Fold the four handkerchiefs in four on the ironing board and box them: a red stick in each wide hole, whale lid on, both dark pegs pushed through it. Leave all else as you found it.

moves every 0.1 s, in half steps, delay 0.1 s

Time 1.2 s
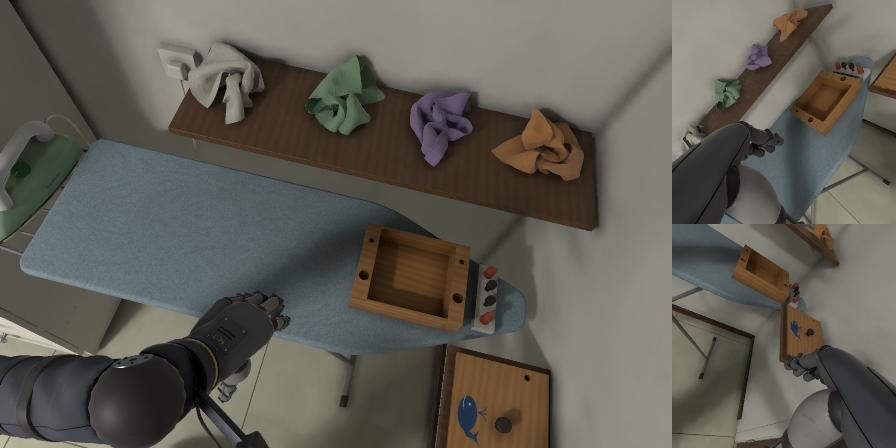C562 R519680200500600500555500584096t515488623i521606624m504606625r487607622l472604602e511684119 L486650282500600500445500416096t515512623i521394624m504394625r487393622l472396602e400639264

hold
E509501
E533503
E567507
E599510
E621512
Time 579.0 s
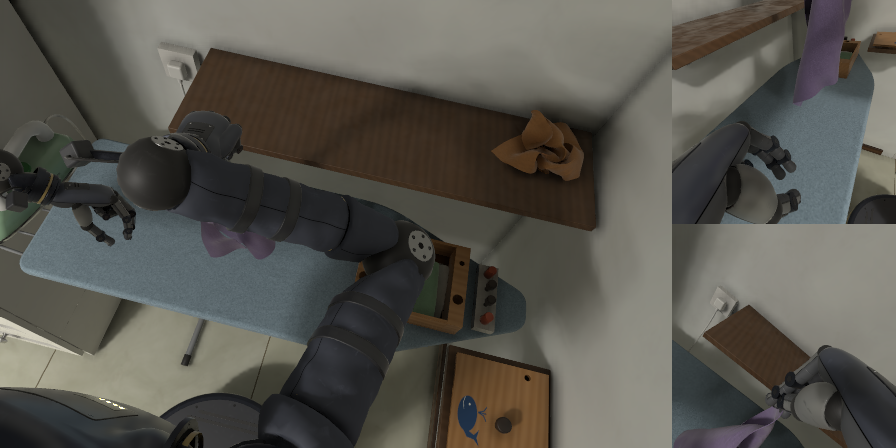C562 R465640349503598517514482597000t517552623i527549625m506545623r490543556l478542551e532634311 L408706349527586458416500446017t515469624i524437626m506437625r490460566l479461560e318647305

hold
hold
hold
hold
hold
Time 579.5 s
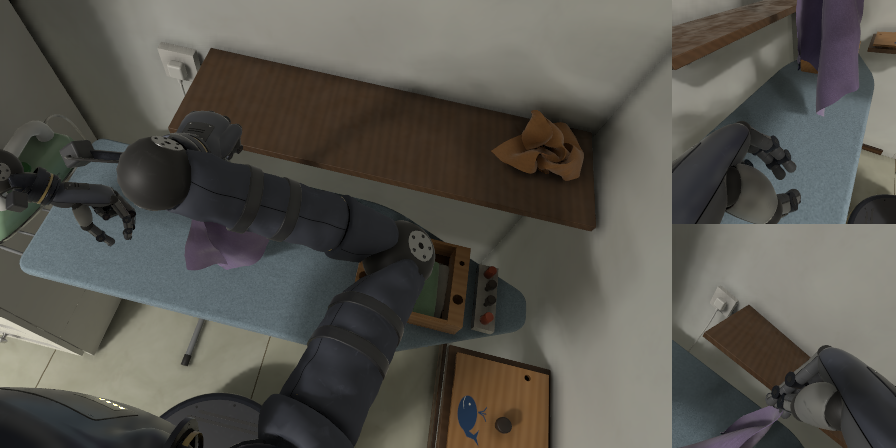C562 R465640349503598517514482597000t517552623i527549625m506545623r490543556l478542551e532634311 L408706349527586458416500446017t515469624i524437626m506437625r490460566l479461560e318647305

hold
hold
hold
hold
hold
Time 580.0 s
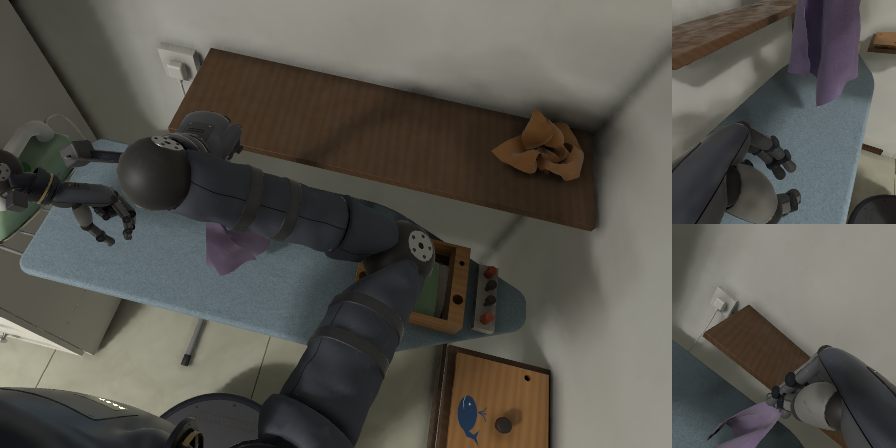C562 R465640349503598517514482597000t517552623i527549625m506545623r490543556l478542551e532634311 L408706349527586458416500446017t515469624i524437626m506437625r490460566l479461560e318647305

hold
hold
hold
hold
hold
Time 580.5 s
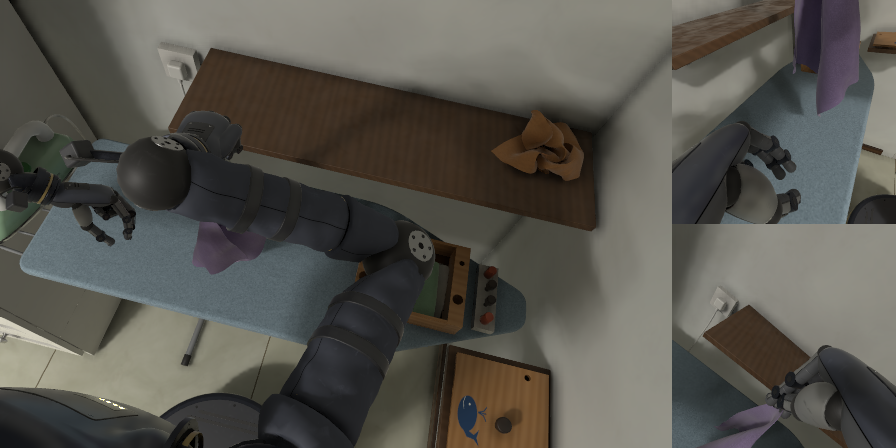C562 R465640349503598517514482597000t517552623i527549625m506545623r490543556l478542551e532634311 L408706349527586458416500446017t515469624i524437626m506437625r490460566l479461560e318647305

hold
hold
hold
hold
hold
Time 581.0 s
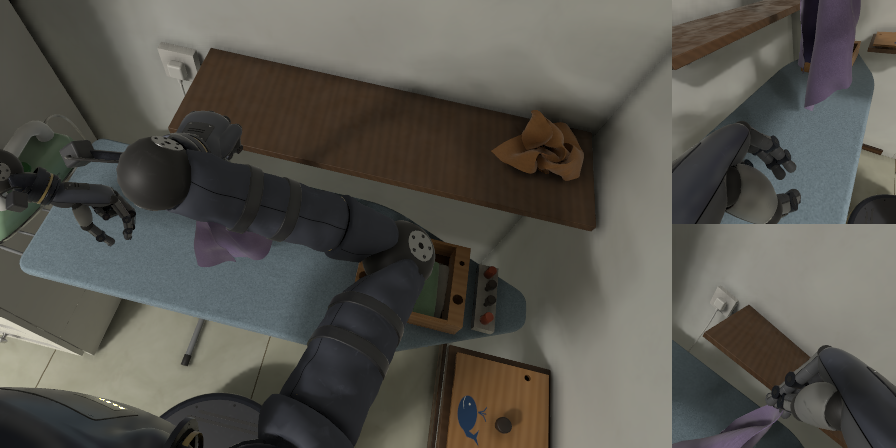C562 R465640349503598517514482597000t517552623i527549625m506545623r490543556l478542551e532634311 L408706349527586458416500446017t515469624i524437626m506437625r490460566l479461560e318647305

hold
hold
hold
hold
hold
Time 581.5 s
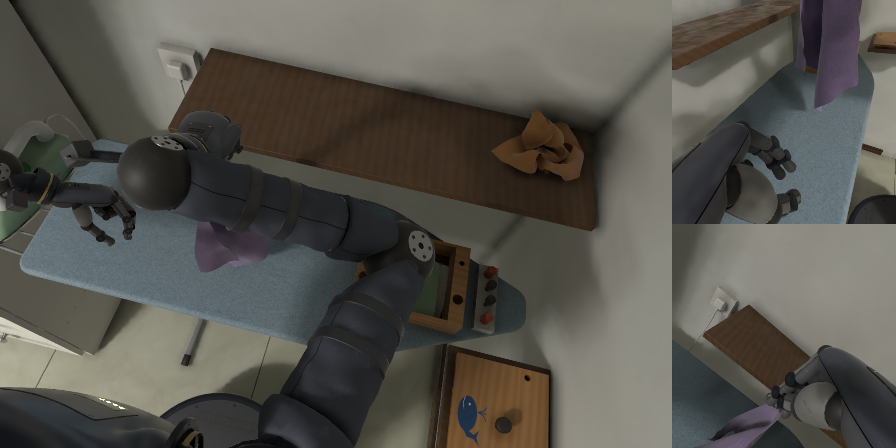C562 R465640349503598517514482597000t517552623i527549625m506545623r490543556l478542551e532634311 L408706349527586458416500446017t515469624i524437626m506437625r490460566l479461560e318647305

hold
hold
hold
hold
hold
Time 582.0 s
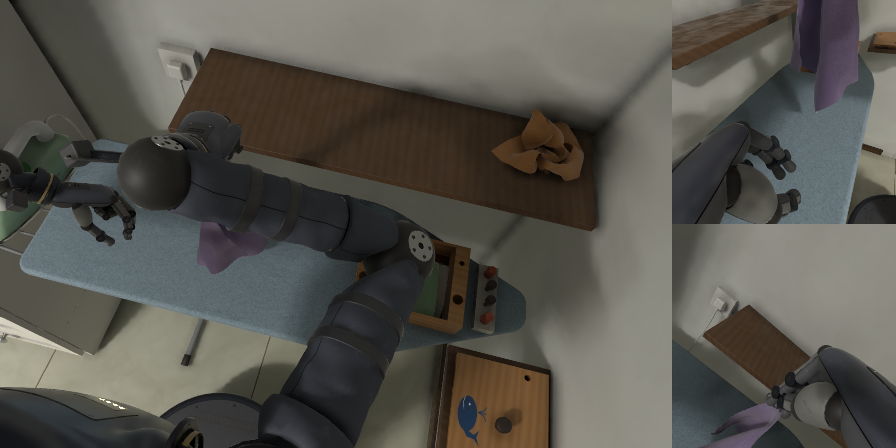C562 R465640349503598517514482597000t517552623i527549625m506545623r490543556l478542551e532634311 L408706349527586458416500446017t515469624i524437626m506437625r490460566l479461560e318647305

hold
hold
hold
hold
hold
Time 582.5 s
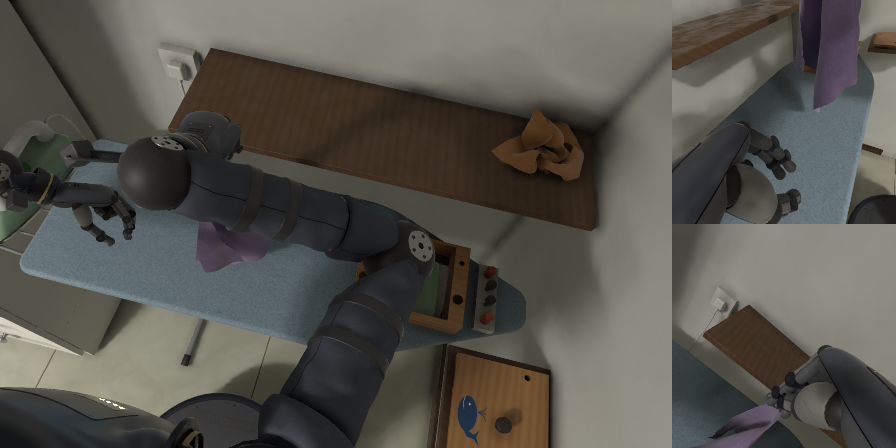C562 R465640349503598517514482597000t517552623i527549625m506545623r490543556l478542551e532634311 L408706349527586458416500446017t515469624i524437626m506437625r490460566l479461560e318647305

hold
hold
hold
hold
hold
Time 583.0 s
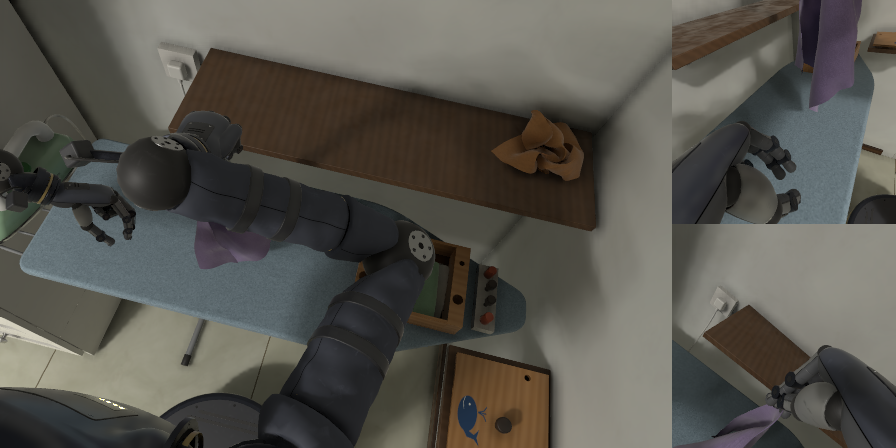C562 R465640349503598517514482597000t517552623i527549625m506545623r490543556l478542551e532634311 L408706349527586458416500446017t515469624i524437626m506437625r490460566l479461560e318647305

hold
hold
hold
hold
hold
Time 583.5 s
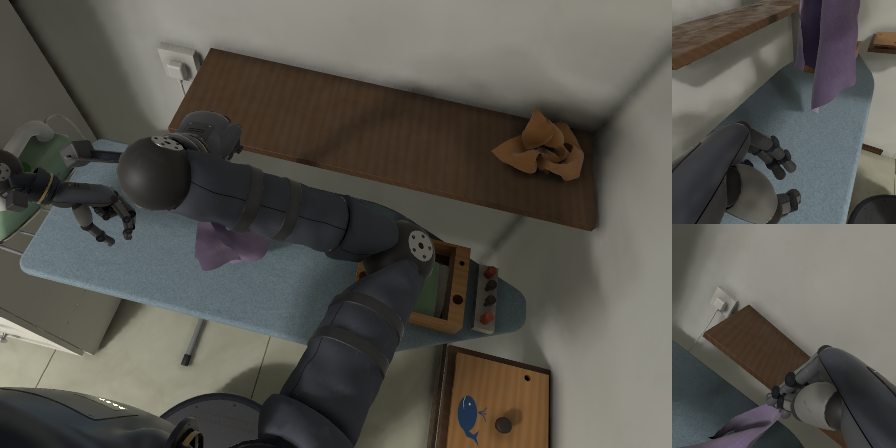C562 R465640349503598517514482597000t517552623i527549625m506545623r490543556l478542551e532634311 L408706349527586458416500446017t515469624i524437626m506437625r490460566l479461560e318647305

hold
hold
hold
hold
hold
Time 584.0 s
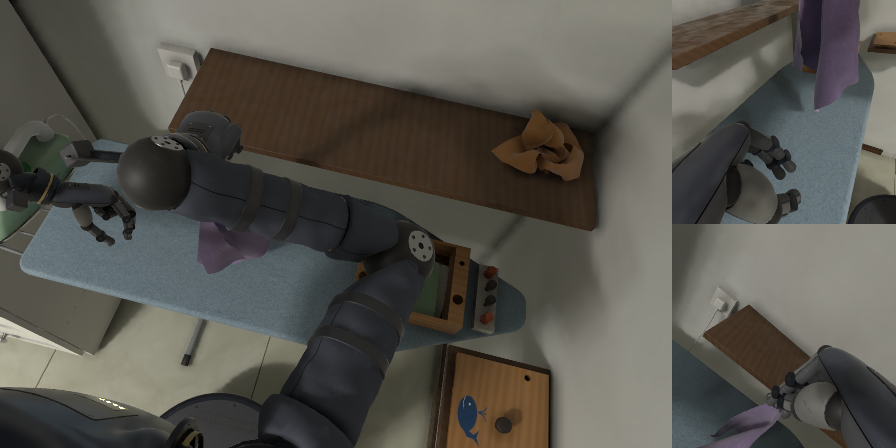C562 R465640349503598517514482597000t517552623i527549625m506545623r490543556l478542551e532634311 L408706349527586458416500446017t515469624i524437626m506437625r490460566l479461560e318647305

hold
hold
hold
hold
hold
hold
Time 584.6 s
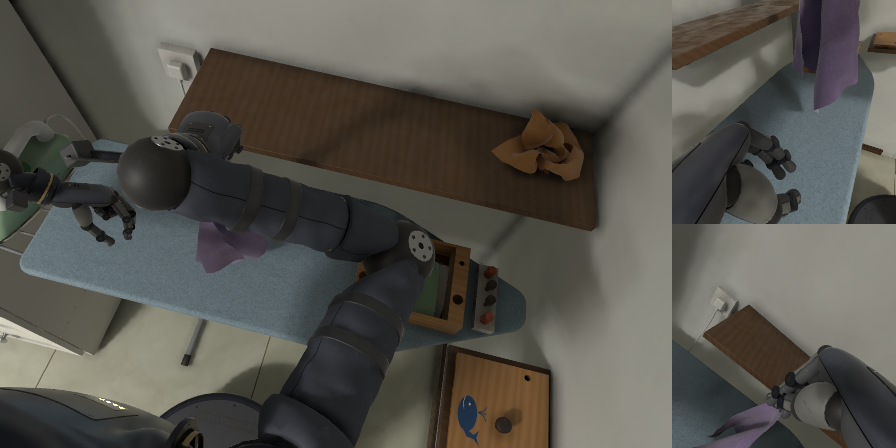C562 R465640349503598517514482597000t517552623i527549625m506545623r490543556l478542551e532634311 L408706349527586458416500446017t515469624i524437626m506437625r490460566l479461560e318647305

hold
hold
hold
hold
hold
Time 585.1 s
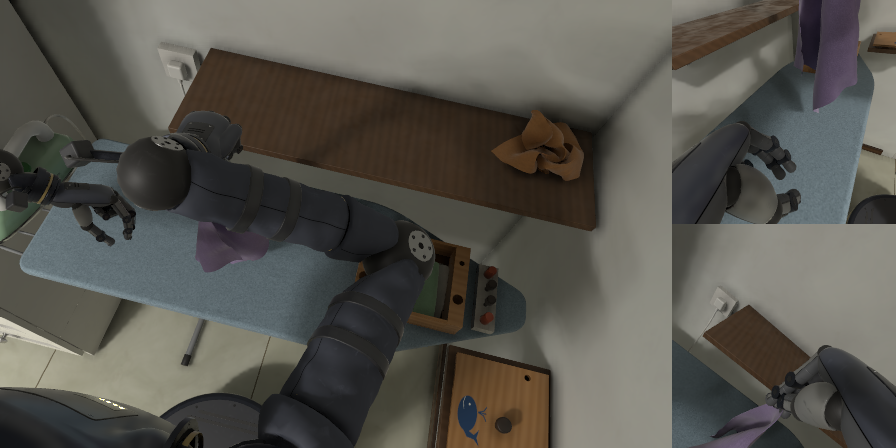C562 R465640349503598517514482597000t517552623i527549625m506545623r490543556l478542551e532634311 L408706349527586458416500446017t515469624i524437626m506437625r490460566l479461560e318647305

hold
hold
hold
hold
hold
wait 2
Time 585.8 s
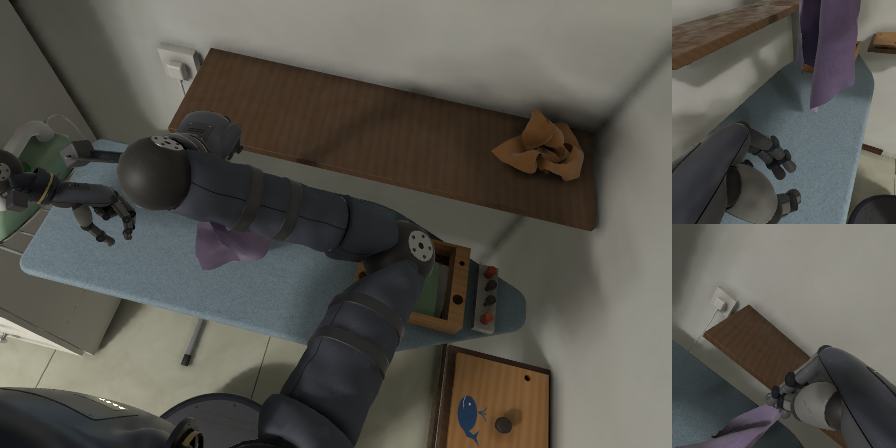C562 R465640349503598517514482597000t517552623i527549625m506545623r490543556l478542551e532634311 L408706349527586458416500446017t515469624i524437626m506437625r490460566l479461560e318647305

hold
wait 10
L507498506497496497500t500504500i500496500m500496500
L515496511493490494500
L523494515489486489500
L526492518487482488500e512508508
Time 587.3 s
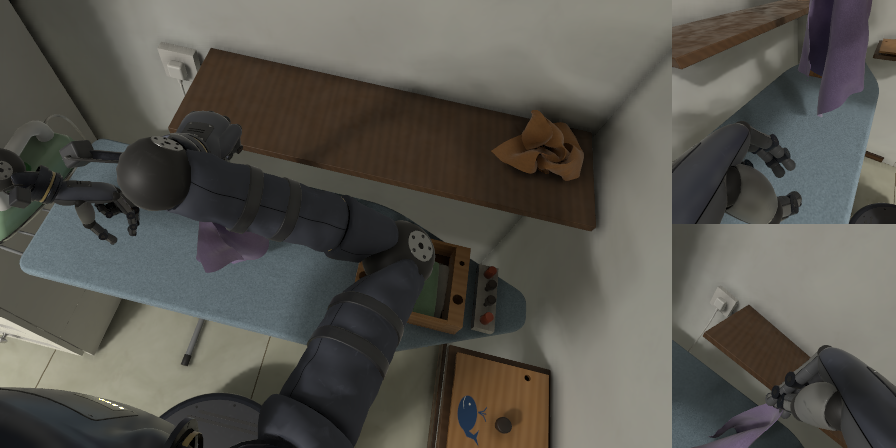C562 R465640349503598517514482597000t517552623i527549625m506545623r490543556l478542551e532634311 L411705351534583456419501441024t515473624i524433626m506433625r490460566l479461560e319649306

L531492520484480487500e512510510
L536492521486478486500
L539494518486478484500
L538492516484478485500
L538494516484478485500
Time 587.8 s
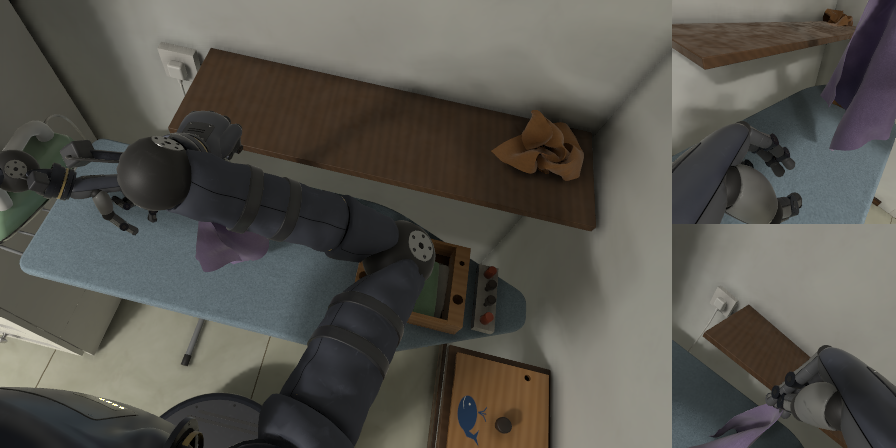C562 R465640349503598517514482597000t517552623i527549625m506545623r490543556l478542551e532634311 L422703357554570453433501426025t515473624i524433626m506433626r490460566l479461560e323653308

L537494514486476484500
L540494511487476483500
L542492510487478483500
L541492508489478483500
L543494505491476482500
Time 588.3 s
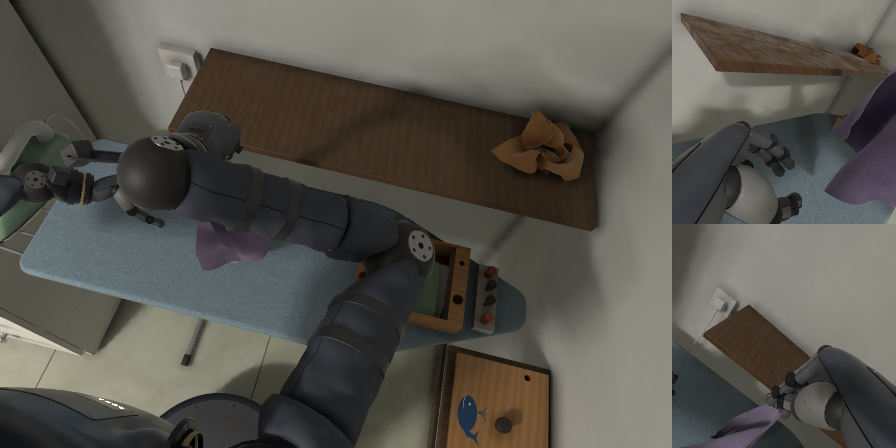C562 R465640349503598517514482597000t517552623i527549625m506545623r490543556l478542551e532634311 L434700360573554459451500413025t515473624i524433626m506433626r490460566l479461560e327658308

L548498501491476482500
L551498498492476484500
L552500496493482488500
L551500494497488493500e520484537
L545500490499494496500e518466549
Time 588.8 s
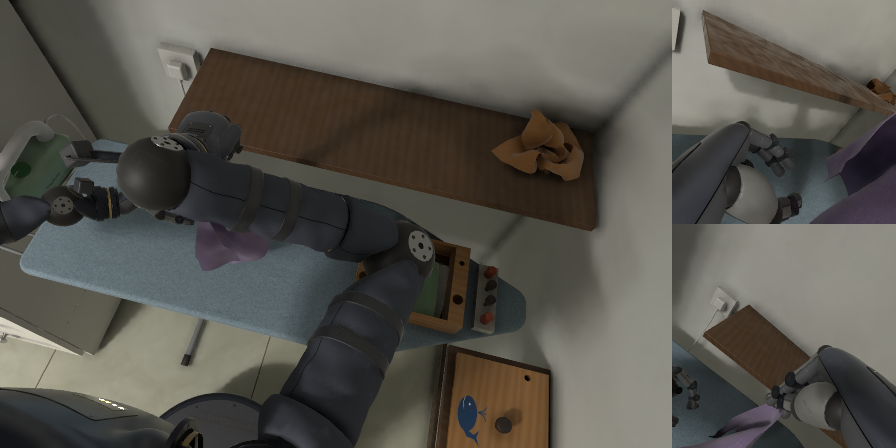C562 R465639349503598517514482597000t517552623i527549625m506545623r490543556l478542551e532634311 L448699360586542470467500406025t515473624i524433626m506433626r490460566l479461560e332660312

L537498490499498498500e518446559
L527500492499498498500e521438563
L518500496e520450548
L513502495e515472529
Le507490512
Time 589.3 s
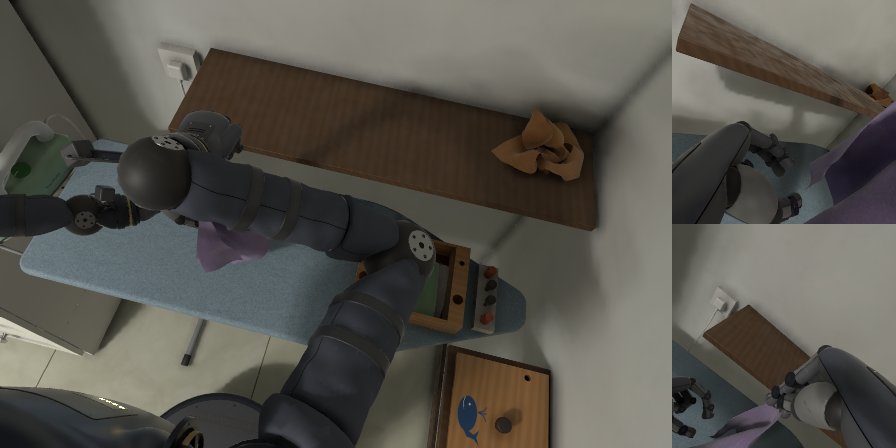C562 R465640349503598517514482597000t517552623i527549625m506545623r490543556l478542551e532634310 L455699358587540472469500405025t515473624i524433626m506433626r490460566l479461560e337648325

Le501496504
Le500498500
L500500500501498502500e499500498
Le499502498
L499500498500500500500e500500500
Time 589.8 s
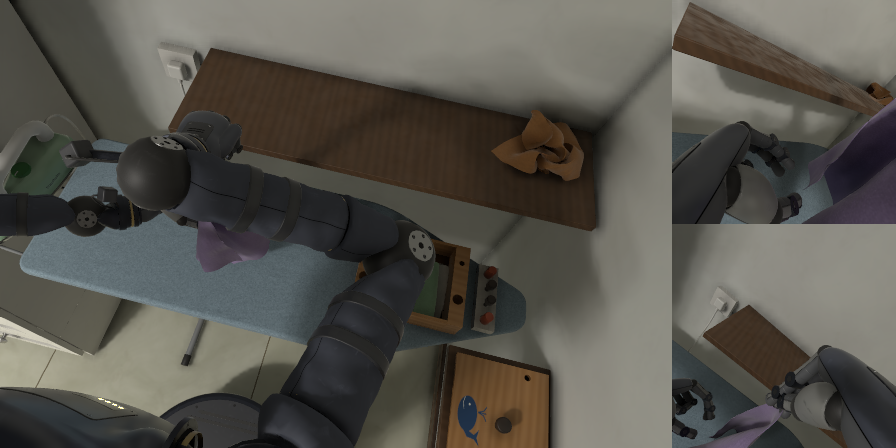C562 R465640349503598517514482597000t517552623i527549625m506545623r490543556l478542551e532634310 L455699358587541472470500405025t515473624i524433626m506433626r490460566l479461560e337648325

hold
hold
hold
L506500498499500498500
L512500498
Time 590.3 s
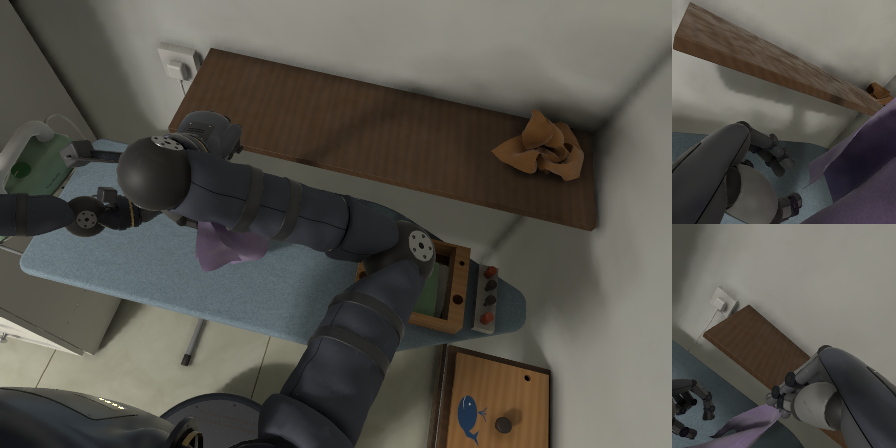C562 R465640349503598517514482597000t517552623i527549625m506545623r490543556l478542551e532634310 L455699358587540472469500405025t515473624i524433626m506433626r490460566l479461560e337648325

L518500496499498496500
L522500496499496496500
L523502493499498496500
L523500493499498496500
L523500493499498496500
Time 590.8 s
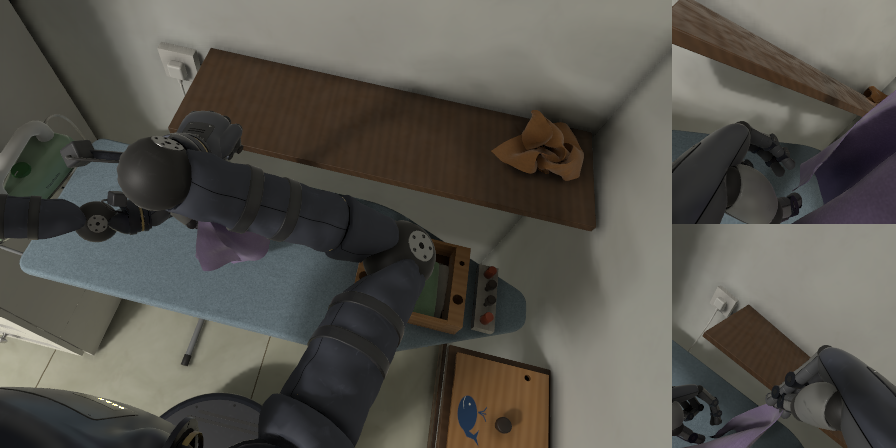C562 R465640349503598517514482597000t517552623i527549625m506545623r490543556l478542551e532634310 L461699357589537473471500404025t515473624i524433626m506433626r490460566l479461560e342649328

L521498494500498496500
L518498496499498496500
L514500497
hold
hold
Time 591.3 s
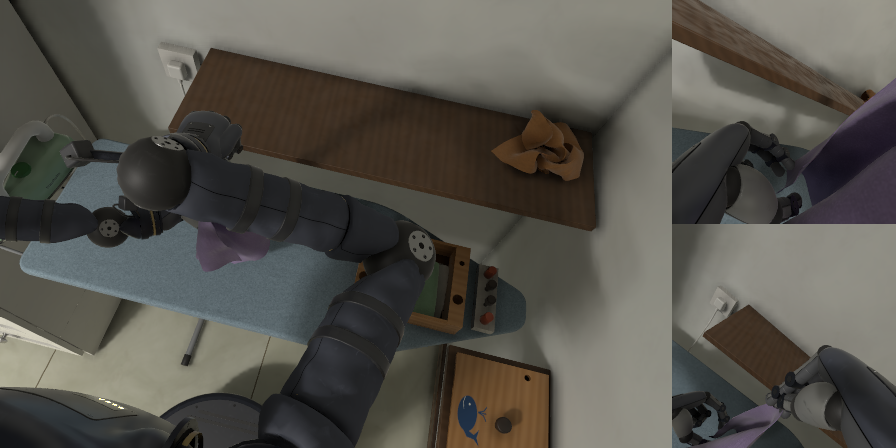C562 R465640349503598517514482597000t517552623i527549625m506545623r490543556l478542551e532634310 L465699356590535474472500404025t515473624i524433626m506433626r490460566l479461560e345650329

hold
Lt500494500i500506500m500506500
hold
Li500506500m500506500
Lt500496500i500506500m500506500
Lt500496500i500506500m500506500
Lt500496500i500506500m500506500
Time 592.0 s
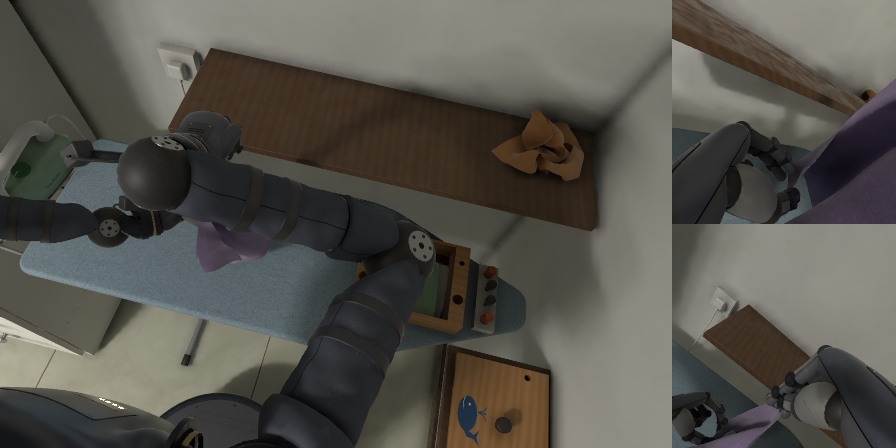C562 R465640349503598517514482597000t517552623i527549625m506545623r490543556l478542551e532634310 L465699356590535474472500404010t515467624i524441626m506441626r490460566l479461560e345650329

Lt500496500i500507499m500506499
Lt500496500i500507499m500506499
Lt500496500i500506499m500506500
Lt500495500i500505499m500505500
Lt500494500m500505500
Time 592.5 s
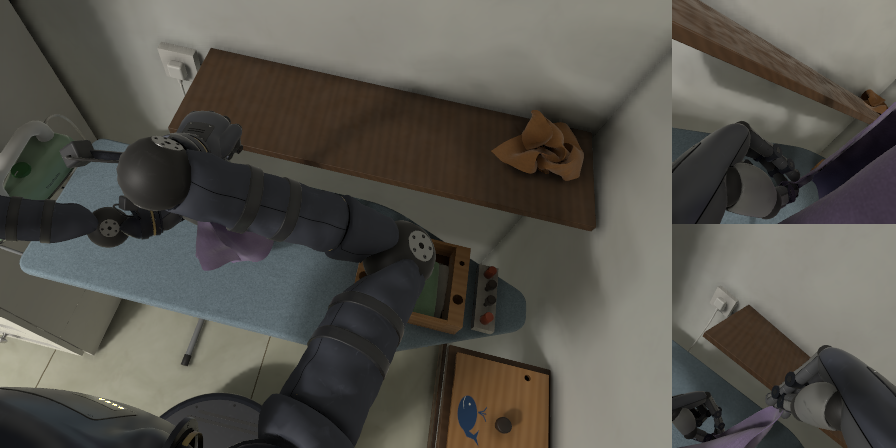C562 R465640349503598517514482597000t517552623i527549625m506545623r490543556l478542551e532634310 L465699356590535474472500404000t515463625i524450625m507449626r490460566l479461560e345650329

Lt500492499
Lt501491497i498502499m499505497
Lt502482493i497507497m498510494r500500498l500499498
Lt503474489i496511496m498514492r500500497l501500497
Lt503473488i496511495m498514492
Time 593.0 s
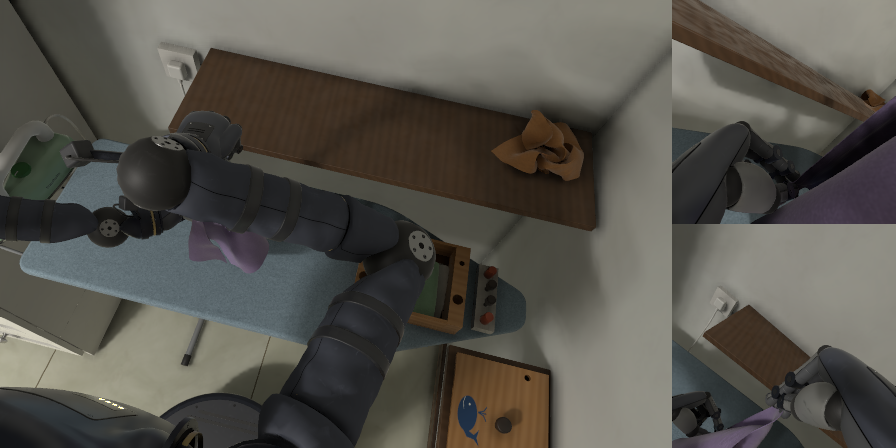C562 R465640349503598517514482597000t517552623i527549625m506545623r490543556l478542551e532634310 L465699356590535474472500404000t515461625i524451625m506450626r490460565l479461559e345650329

Lt503474489r500500497l501500497
Li496511495r500500497
Li497512495l500500498
Lr500500497l500500498
Ll500500498
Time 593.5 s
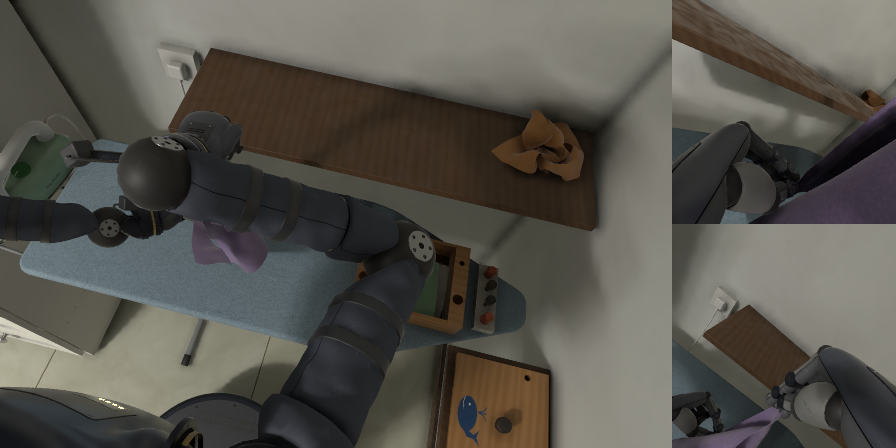C562 R465640349503598517514482597000t517552623i527549625m506545623r490543556l478542551e532634310 L465699356590535474472499404000t515459625i523451625m506452626r490460561l479461555e345650329

Lr500499497l500499498
Ll500499498
Lr500499498
Lr500499498l500499499
Ll500499499
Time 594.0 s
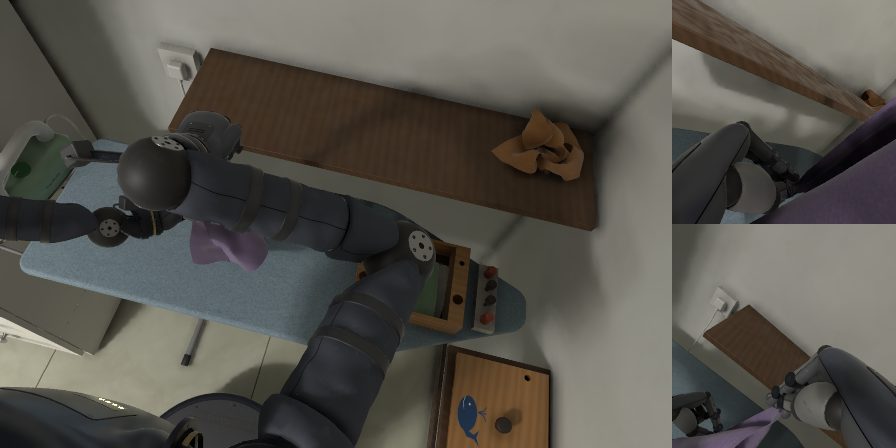C562 R465640349503598517514482597000t517552623i527549625m506545623r490543556l478542551e532634310 L465699356590535474472499404000t515459625i523451625m506452626r490459557l478460552e345650329

Lr500499499
Lr499498499
hold
hold
hold
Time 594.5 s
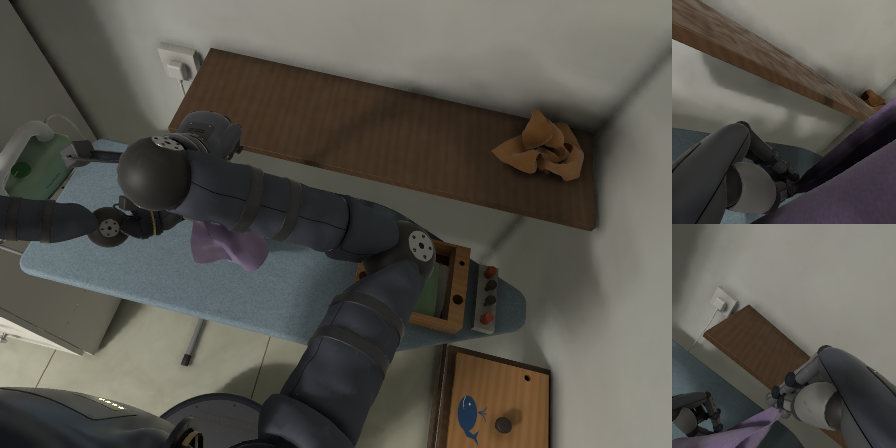C562 R465640349503598517514482597000t517552623i527549625m506545623r490543556l478542551e532634310 L465699356590535474472499404000t515459625i523451625m506452626r490457556l478459551e345650329

hold
hold
hold
hold
hold
hold
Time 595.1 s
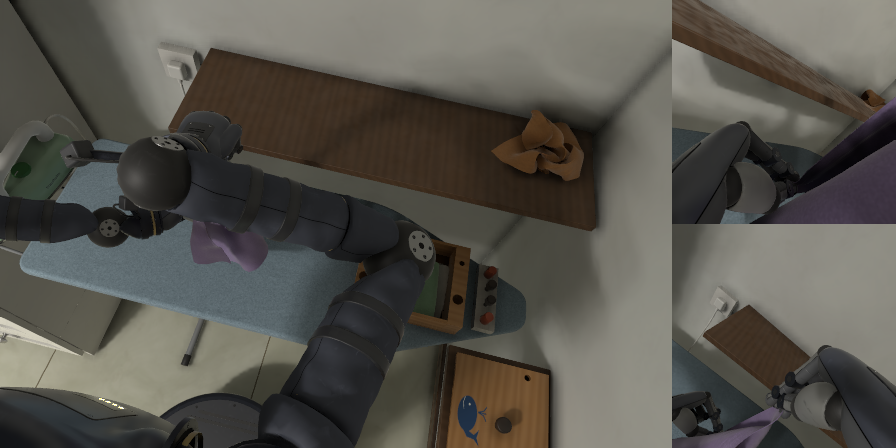C562 R465640349503598517514482597000t517552623i527549625m506545623r490543556l478542551e532634310 L465699356590535474472499404000t515459625i523451625m506452626r489457556l478459551e345650329

hold
hold
hold
R504502500501492502500 L494496500503502501500
R510504503503486501500e530494482 L486490503504506505500
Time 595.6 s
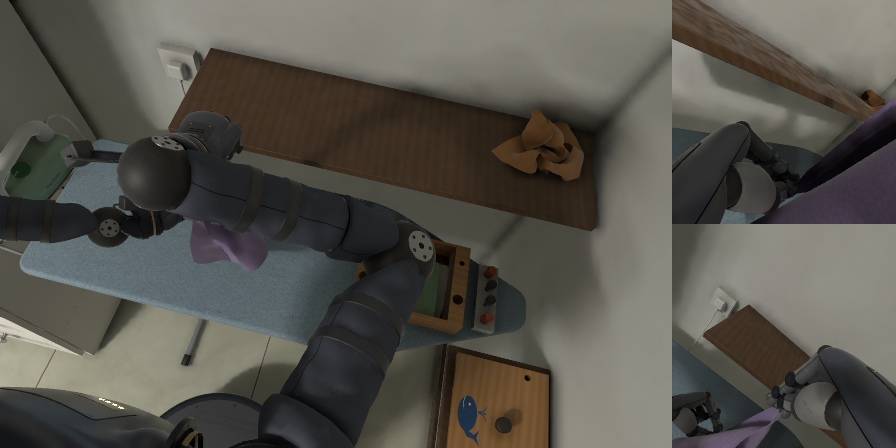C562 R465640349502598518511482598000t517552623i527549625m506545623r490543556l478542551e533635310 L465699356590535474472500404000t515459625i523451625m506452626r489457556l478459551e344650329

R516506503502482499500e548484475 L479484508504512511500
R518508504502478499500e548494469 L476480509505516513500
R521512505503474501500e549512460 L474478510507516514500
R523516504503472501500 L472478510507516514500
R525516504503470501500 L471474513506518515500
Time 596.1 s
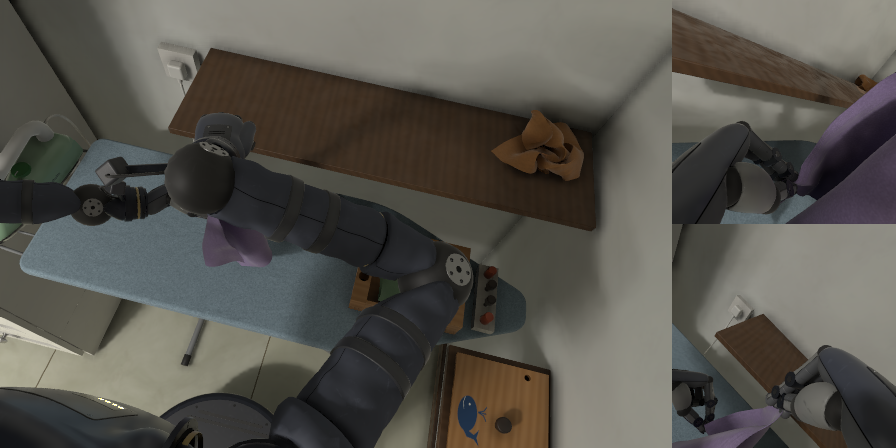C562 R470643351498598520490480598000t517552623i527549625m506544622r490543556l478542551e546635301 L458694358581547465459501409000t515459624i523451625m506452626r489457556l478459551e339643329

R526516505503470501500e538528454 L470474511506518517500
R527520505503472501500e537530450 L472470510511514519500
R529522504503472501500 L473468512515512522500
R534524504503472503500 L471468513515510522500
R534528504503472503500 L472470510515508522500
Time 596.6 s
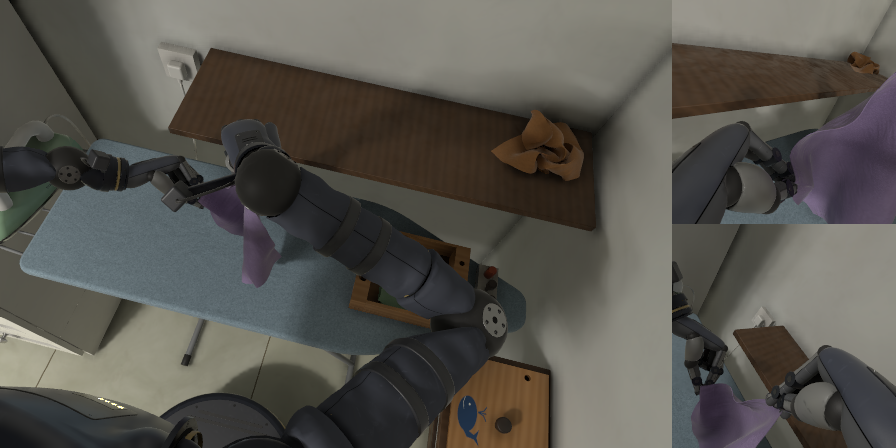C562 R478648352491597521464478591000t517552623i527549625m506544622r490543556l478542551e556641286 L449687362566565461448501415000t515459624i523451625m506452626r489457556l478459551e335630330

R532528505503472501500 L472466510515508524500
R529528504503472501500 L474466510515510524500
R526526505503472503500 L478468508514510525500
R520526508505472502500 L482470509513508523500
R516526509505474502500 L488472507515504522500
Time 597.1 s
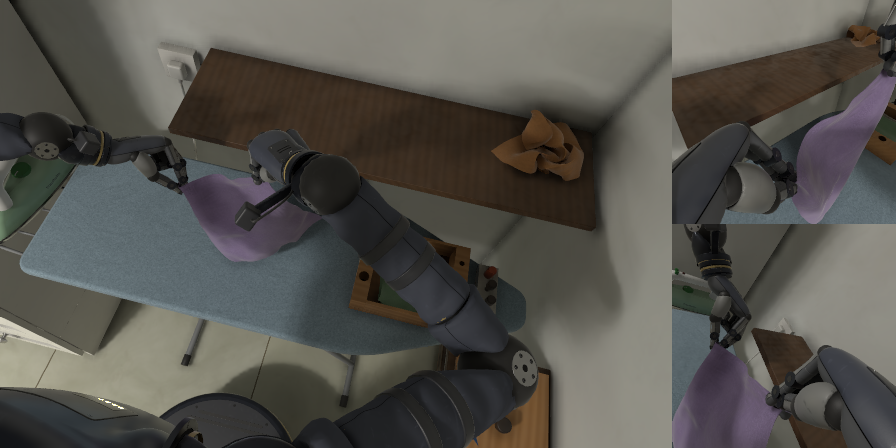C562 R485656354484597521442474577000t517552623i527549625m506543622r490543556l478542551e563643275 L441679365546582467441501419000t515459624i523450625m506452625r489457556l478459551e334616331

R515524507503478501500 L491472505517500523500
R513524506501478502500 L492470507517498523500e508456504
R511524507501478504500 L491472505515498524500
R509526507503478503500 L493474505515498524500
R509524507503478501500 L495476504517498523500
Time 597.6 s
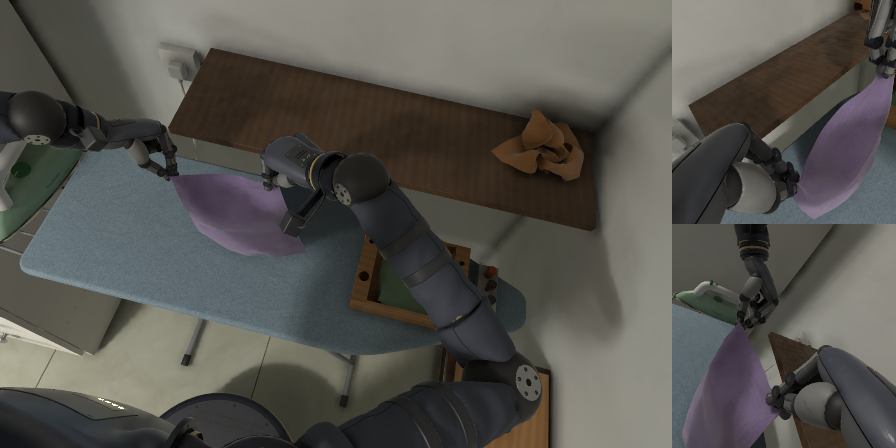C562 R488663355477596519428471563000t517553623i527549625m506543622r490543556l478542551e563645272 L438672367527594481442500418000t515459625i523450625m506453625r489457556l478459551e336606332

R507522506503480501500 L497478503516498520500
R506518504501484502500 L499480503513498517500
R503514501501488502500 L501486502509498514500
R501508502503492501500 L502490499506500511500
Rm500499499
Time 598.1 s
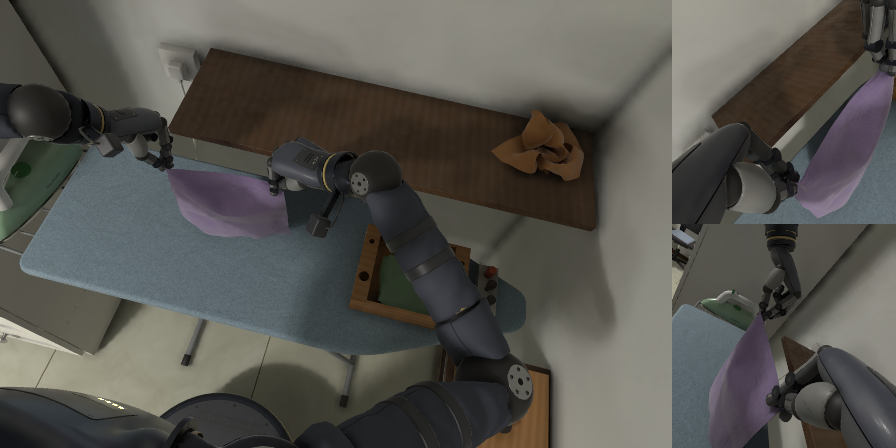C562 R489667357473595517420468552000t516554623i526549625m505541621r490543556l478542551e562648272 L437667368513599492443501418000t515459625i523450626m506453625r489457556l478459551e340601333

L500498500501500502500
R499500498
hold
hold
hold
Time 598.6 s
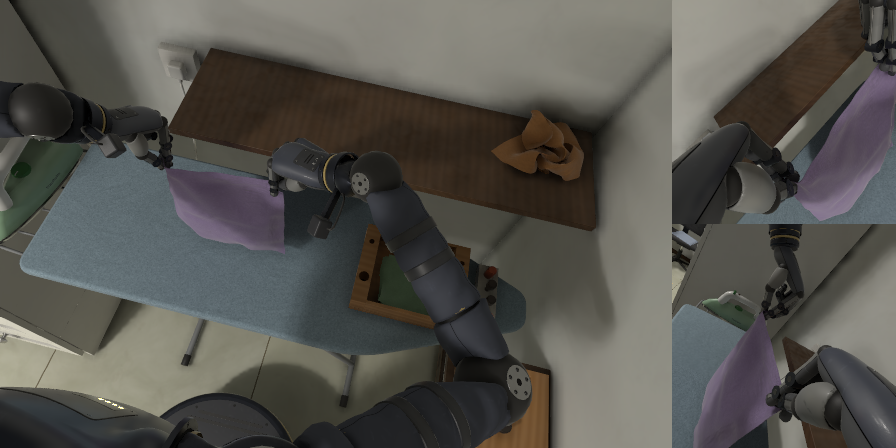C562 R489667357473595517420468551000t516554623i526549625m506541620r490543556l478542551e562648272 L437667368512599492443500418000t515459625i523450626m506453625r489457556l478459551e340601334

hold
R500500500
hold
hold
hold
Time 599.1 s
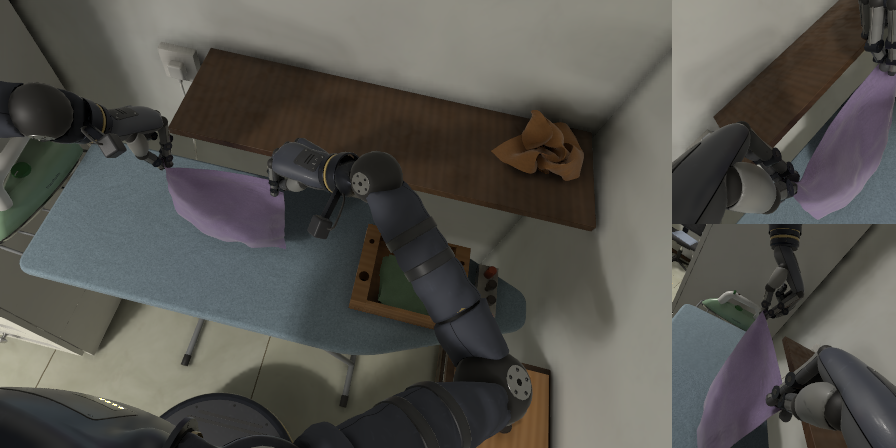C562 R489667357474595517420468551000t516554623i526549625m506541620r490543556l478542551e562648272 L437667368512599492443500418000t515459625i523450626m506453625r489457556l478459551e340601334

hold
hold
hold
hold
hold
R500500500500498500500 L500502500
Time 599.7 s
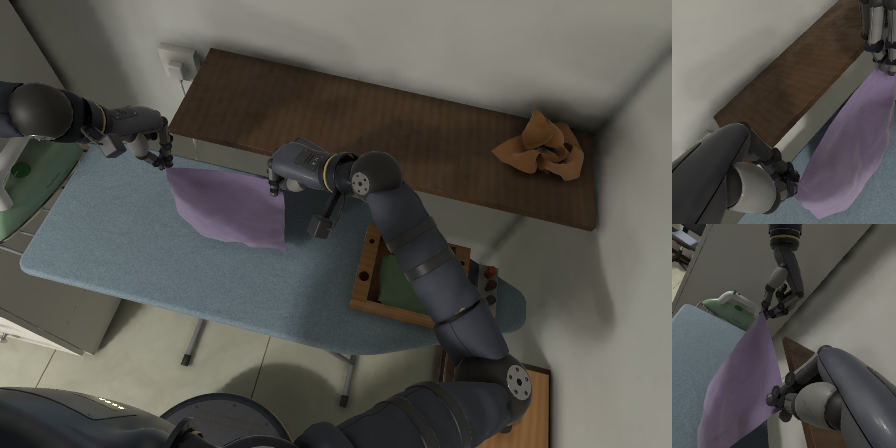C562 R489667357473595517420468551000t516554623i526549625m506541620r490543556l478542551e562648272 L437667368512599492443500418000t515459625i523450626m506453625r489457556l478459551e340601334

R503506501501496502500 L501510502501500502500
R506512500501496504500 L499518503
R504520494499496503500 L497526499501502504500
R501526487499496503500 L497530491500502504500e506504504
R496530478 L494530479
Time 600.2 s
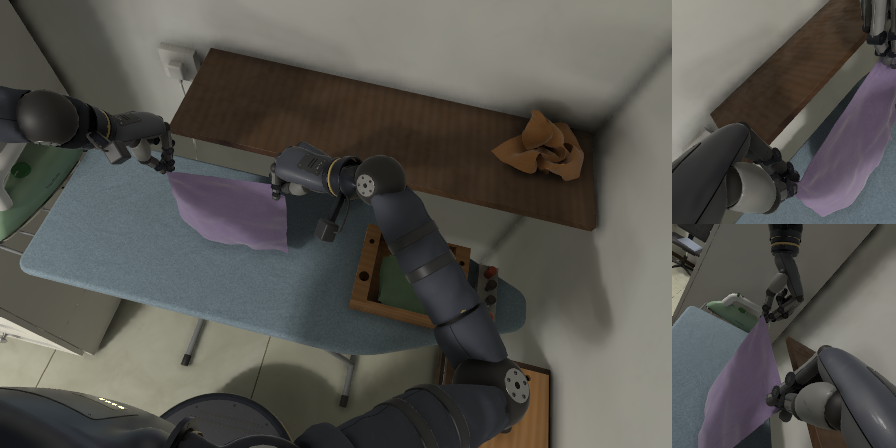C562 R490671355471594516419467548000t516554623i526549625m506541620r490543556l478542551e562650270 L437673368509599492443499418000t515459625i523450626m506453625r489457556l478459551e342602335

R493528470496500501500 L493526470497500503500
R493526464494500500500 L491526465495500504500
R492522462494500502500 L492524462494500502500
R492520462494500502500 L492520462495502504500
R490518463492500501500 L492518462493502505500
